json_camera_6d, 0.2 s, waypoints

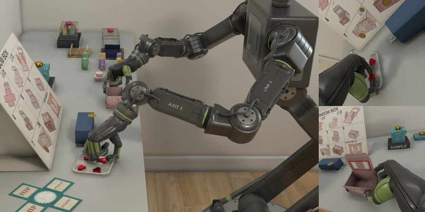R -150 -56 1879, -4 90 -44, -100 -5 -1, 31, tips 15 20 124, 15 88 125, 6 45 63, -10 43 56, -22 42 51. L -158 160 1482, 2 98 18, 98 -6 21, 7, tips 17 -30 105, 18 -62 107, 7 -43 71, -10 -40 63, -21 -39 57. Base. Camera 1576, 4 -91 -41
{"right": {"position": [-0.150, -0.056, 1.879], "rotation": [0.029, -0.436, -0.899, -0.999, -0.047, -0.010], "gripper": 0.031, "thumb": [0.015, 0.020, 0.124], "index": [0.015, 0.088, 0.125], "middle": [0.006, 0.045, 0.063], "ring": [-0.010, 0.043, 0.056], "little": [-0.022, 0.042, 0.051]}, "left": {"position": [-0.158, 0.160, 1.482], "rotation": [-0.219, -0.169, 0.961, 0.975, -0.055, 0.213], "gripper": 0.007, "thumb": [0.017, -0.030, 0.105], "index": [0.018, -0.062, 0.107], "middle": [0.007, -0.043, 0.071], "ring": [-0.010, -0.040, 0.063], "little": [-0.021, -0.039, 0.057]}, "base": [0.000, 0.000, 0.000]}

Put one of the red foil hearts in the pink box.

{"right": {"position": [-0.150, -0.055, 1.879], "rotation": [0.028, -0.437, -0.899, -0.999, -0.046, -0.009], "gripper": 0.017, "thumb": [0.016, 0.030, 0.123], "index": [0.015, 0.079, 0.126], "middle": [0.006, 0.045, 0.063], "ring": [-0.010, 0.043, 0.055], "little": [-0.022, 0.042, 0.051]}, "left": {"position": [-0.158, 0.161, 1.483], "rotation": [-0.219, -0.169, 0.961, 0.976, -0.055, 0.213], "gripper": 0.004, "thumb": [0.018, -0.032, 0.105], "index": [0.019, -0.058, 0.106], "middle": [0.007, -0.043, 0.068], "ring": [-0.010, -0.040, 0.061], "little": [-0.021, -0.039, 0.054]}, "base": [0.000, 0.000, 0.000]}
